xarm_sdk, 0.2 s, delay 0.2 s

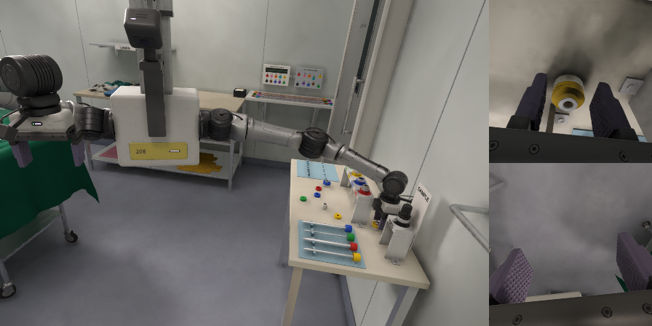R 485 -182 1184, 0 0 -100, 0 -100 0, 94. L 352 830 834, 0 0 -100, 94 -35 0, 50. Base. Camera 1099 101 1464, -88 20 -43, 19 98 7
right.set_servo_cartesian([485.1, -181.8, 1184.1, 180.0, 0.0, -0.1])
right.set_gripper_position(850)
left.set_servo_cartesian([351.6, 830.0, 834.5, -180.0, 0.1, 69.8])
left.set_gripper_position(448)
base.move(0.0, 0.0, 0.0)

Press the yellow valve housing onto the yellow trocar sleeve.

right.set_servo_cartesian([485.2, -181.7, 1184.1, 180.0, 0.0, 0.0])
left.set_servo_cartesian([351.3, 829.9, 817.1, -180.0, 0.1, 69.8])
